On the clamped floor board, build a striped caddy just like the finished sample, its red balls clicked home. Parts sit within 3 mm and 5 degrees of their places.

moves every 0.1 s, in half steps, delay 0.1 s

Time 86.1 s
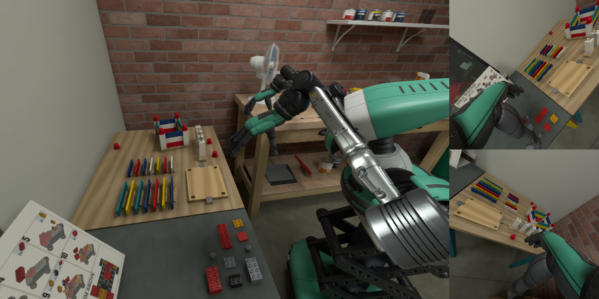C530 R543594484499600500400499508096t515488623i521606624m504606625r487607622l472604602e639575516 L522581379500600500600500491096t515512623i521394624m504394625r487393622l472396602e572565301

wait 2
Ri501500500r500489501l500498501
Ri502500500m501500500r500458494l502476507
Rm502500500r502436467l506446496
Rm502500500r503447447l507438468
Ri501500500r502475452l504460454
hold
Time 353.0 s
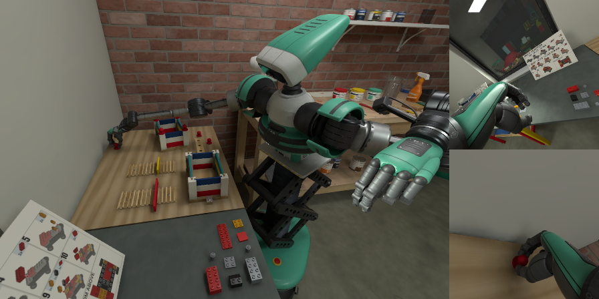C530 R351650500483598505406482530018t515529625i524562626m506563626r490540566l479539559e466597507 L566571321478597486582526552017t515469624i524438626m506437626r490460566l479461560e661574371

Rt502519493i499492496m500493496r500500497l501500497
Rt502521492i498490496m500491496
Rt502521493i498489496m500490496r500500497l501501497
Rt501518494r500500497l501500497
R503496499m500490496r500500497
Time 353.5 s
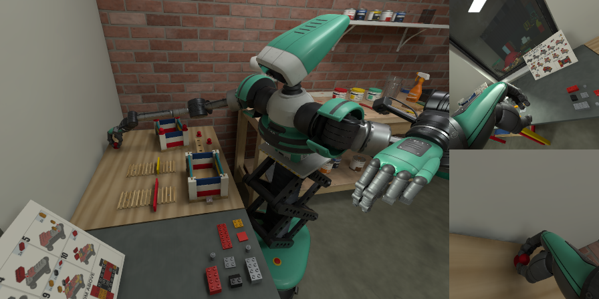C530 R351650500483598505406482530013t516533624i524560625m506563625r490540562l479540556e466597507 L566571321478597486582526552017t515469624i524438626m506437626r490460566l479461560e661574371

R509478492r500500497l500500498
R520462484
R546462463r500501497l500501498
R571470442499500497500e525506568
R587474430
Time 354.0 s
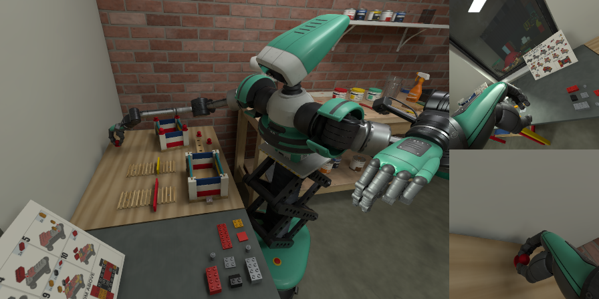C530 R361642493482598505406482530013t515533624i524560625m507563625r491541558l479540552e470599520 L566571321478597486582526552017t515469624i524438626m506437626r490460566l479461560e661574371

R594474424499500496500t502518494m499490496r499501499l500501499
R597472421498498495500
R597472421498498495500
R596472423500500494500r500501499l500501499
R595472420500500494500e498500495
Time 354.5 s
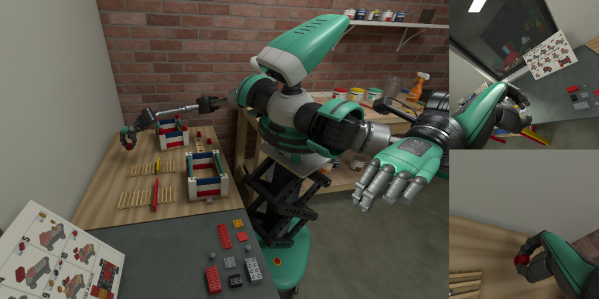C530 R384636474484599504406483530013t515533624i523560625m506562625r490541557l479541551e474599528 L566570321478597486582526552017t515469624i524438626m506437626r490460566l479461560e661574371

R596472419
R597470421498500495500
R597470421
R595470420499500496500
R596472419e483514444
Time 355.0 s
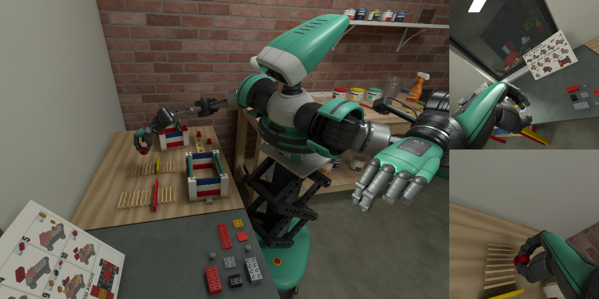C530 R411628453486599503406486530013t515533624i523560625m506562625r490542556l478542551e473601524 L566570321478597486582526552017t515469624i524438626m506437626r490460566l479461560e661574371

R595472420499500496500 L501500498
R586472428499500496500e477490444
R575476437499498496500e463436460
R566478444499500496500e458400469
R573476441e461386453
